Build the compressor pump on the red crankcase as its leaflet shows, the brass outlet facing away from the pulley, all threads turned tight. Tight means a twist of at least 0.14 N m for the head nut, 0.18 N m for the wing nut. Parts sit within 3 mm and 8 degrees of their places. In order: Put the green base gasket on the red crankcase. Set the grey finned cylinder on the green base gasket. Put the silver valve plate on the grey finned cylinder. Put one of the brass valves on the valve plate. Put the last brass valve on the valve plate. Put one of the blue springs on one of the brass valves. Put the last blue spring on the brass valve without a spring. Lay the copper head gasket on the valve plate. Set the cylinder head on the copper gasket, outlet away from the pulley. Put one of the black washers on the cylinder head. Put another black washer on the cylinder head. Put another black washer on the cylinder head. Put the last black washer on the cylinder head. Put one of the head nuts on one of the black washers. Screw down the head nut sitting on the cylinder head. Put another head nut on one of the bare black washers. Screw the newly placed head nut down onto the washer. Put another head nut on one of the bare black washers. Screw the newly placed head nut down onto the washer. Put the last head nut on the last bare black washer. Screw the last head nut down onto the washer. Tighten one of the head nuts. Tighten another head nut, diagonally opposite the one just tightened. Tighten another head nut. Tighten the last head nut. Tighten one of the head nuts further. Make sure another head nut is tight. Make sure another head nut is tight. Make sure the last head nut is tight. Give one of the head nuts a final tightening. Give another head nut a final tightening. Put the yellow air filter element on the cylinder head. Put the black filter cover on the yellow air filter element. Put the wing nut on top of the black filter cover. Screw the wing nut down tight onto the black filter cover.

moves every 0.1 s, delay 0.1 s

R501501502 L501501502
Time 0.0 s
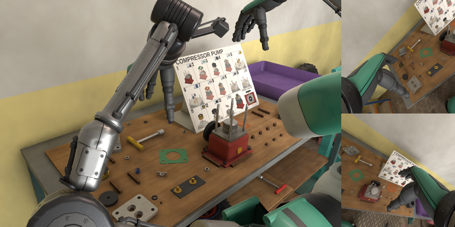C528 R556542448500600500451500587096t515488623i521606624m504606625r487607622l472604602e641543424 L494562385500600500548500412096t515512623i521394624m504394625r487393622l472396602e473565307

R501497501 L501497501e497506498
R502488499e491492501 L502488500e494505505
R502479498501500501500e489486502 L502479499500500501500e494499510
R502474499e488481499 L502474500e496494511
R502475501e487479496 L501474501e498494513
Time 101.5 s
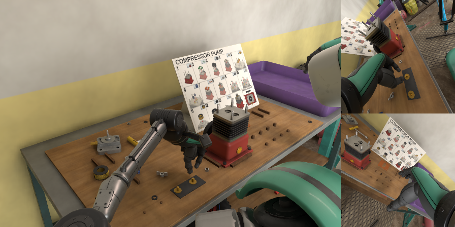C528 R623570459500600500435500576096t515488623i521606624m504606625r487607622l472604602e700571407 L519625411500600500434500425007t515469625i516438625m506456574r490460566l478461560e471591320

hold
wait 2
L501505501
L501511501
L501518502
L502521502
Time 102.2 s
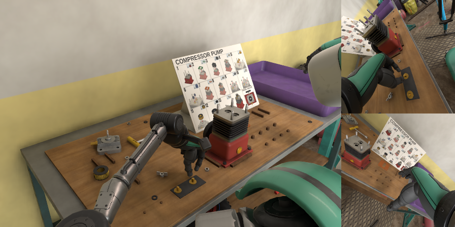C528 R623570459500600500435500576096t515488623i521606624m504606625r487607622l472604602e700571407 L519629411500600500435500424007t515469625i516438625m506456574r490460566l478461560e471592320

L502518502
L501512502
L500507502
hold
L500501501
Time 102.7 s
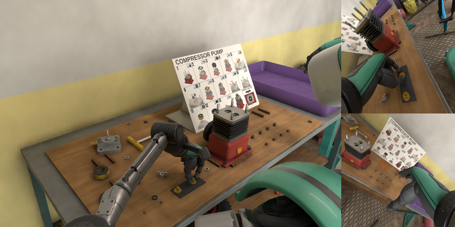C528 R623570459500600500435500576096t515488623i521606624m504606625r487607622l472604602e700571407 L519634411500600500435500424007t515469625i516438625m506456574r490460566l478461560e471594319

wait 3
L501502502
L501503502
L501504502
L501504502e498495492
L501504502
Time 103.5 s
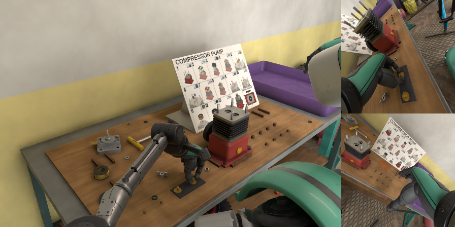C528 R623570459500600500435500576096t515488623i521606624m504606625r487607622l472604602e700571407 L519635411500600500435500424007t515469625i516438625m506456574r490460566l478461560e471593319

L501501501
L500501501
hold
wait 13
L500500501
L500499501
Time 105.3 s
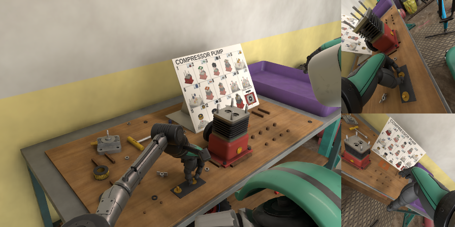C528 R623570459500600500435500576096t515488623i521606624m504606625r487607622l472604602e700572407 L519635411500600500435500424007t515469625i516438625m506456574r490460566l478461560e471593319

hold
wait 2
Lt500494500i501505500
hold
Lt500494500i500505500
Lt500495500i500505500
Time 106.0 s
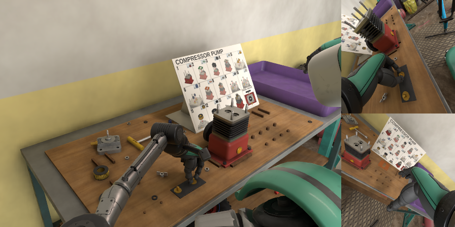C528 R623570459500600500435500576096t515488623i521606624m504606625r487607622l472604602e700572407 L519634411500600500435500424000t515464625i516442626m506456574r490460566l478461560e471593319

Lt500499500
Lt500496498i501504498m500500499r500500499l500500499
Lt500491497i501508497m500500497r500500497l501500497
Lt501491497i501506497
Lt501491497i501507497m500500497r500500497l501499497
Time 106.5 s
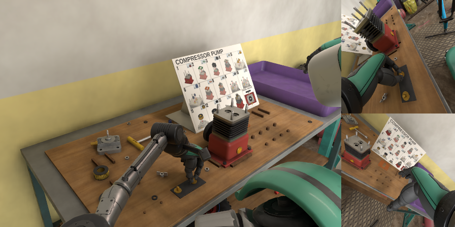C528 R623570459500600500435500576096t515488623i521606624m504606625r487607622l472604602e700572407 L519634411500600500435500424000t515462624i516444625m506456572r490460564l479461558e471593319

Lm500500497r500500497
Li501508498m500500497r500500497l500500498
Lt501493498m500500497r500500497l500500498
hold
Lm500500497r500499498l500499498
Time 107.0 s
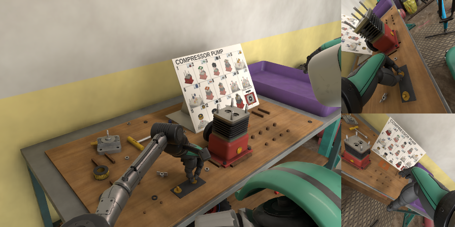C528 R623570459500600500435500576096t515488623i521606624m504606625r487607622l472604602e700572407 L519634411500600500435500424000t515462624i516444626m506456568r490460560l479460554e471593319

hold
Lt502492498m500500497r500499498l500499498
L500500502
L500499502
L500498502m500499499r499498499
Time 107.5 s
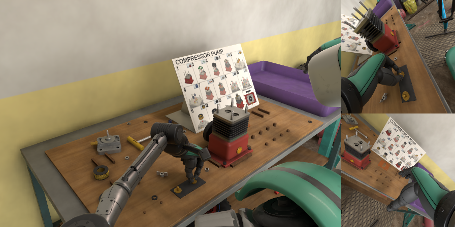C528 R623570459500600500435500576096t515488623i521606624m504606625r487607622l472604602e700572407 L519634411500600500435500424000t515462624i516444626m507456564r490459557l478459552e471593319

L501498501
hold
hold
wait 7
L500500502
L500499502
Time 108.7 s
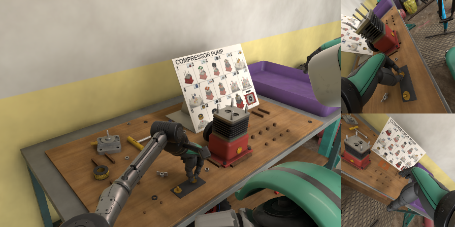C528 R623570459500600500435500576096t515488623i521606624m504606625r487607622l472604602e700572407 L519633411500600500435500424000t515462624i516444626m507455564r490457556l478459552e471592319

L500497502
L501495502
L501491501
L502486502
L505475506
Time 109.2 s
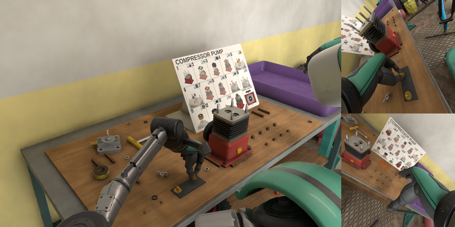C528 R623570459500600500435500576096t515488623i521606624m504606625r487607622l472604602e700572407 L519629411500600500435500424000t515462624i516444626m507455564r490457556l478459552e471591320

L510464511499501500500
L514456516
L517452520
R501502502 L520450521500501500500
L520449521
